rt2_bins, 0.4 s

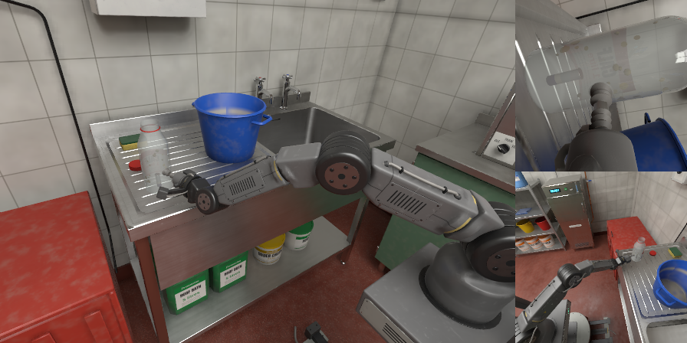R 727 438 79, 94 33 0, 0 0 100, 0. Base. Camera 11 622 534, 68 -50 -53, -55 -83 6

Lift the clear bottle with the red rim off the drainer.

0 130 121 177 148 141 135 255 128 128 128
